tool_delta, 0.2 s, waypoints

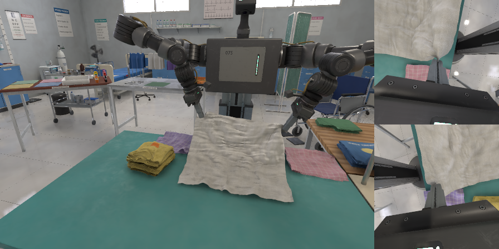R 64 320 921, 36 93 4, -25 13 -96, 2. L 415 336 808, -35 90 24, 29 -13 95, 2. Base. Camera 1277, 0 37 93, 100 0 0

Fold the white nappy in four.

R500491502504503500498 L500508501496502500498 B500500500
